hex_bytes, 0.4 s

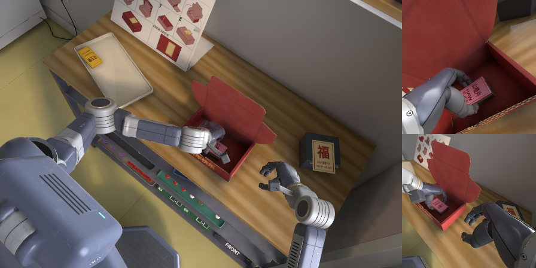R 261 921 310, -41 90 13, 31 1 95, 24, tips 15 27 124, 24 67 125, 7 67 125, -10 40 66, -22 39 60. L 118 1035 472, 0 100 0, -59 0 -81, 50, tips 15 -15 125, 23 -80 126, 6 -79 125, -10 -43 56, -22 -42 51. Base. Camera 1889, 7 89 44, 100 -8 0

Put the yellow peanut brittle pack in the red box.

800800800800800800BF980080080080080080080080080080080080080080080080080080080080080060080082B8008017E38008007D98008028198467FE80C835800800800
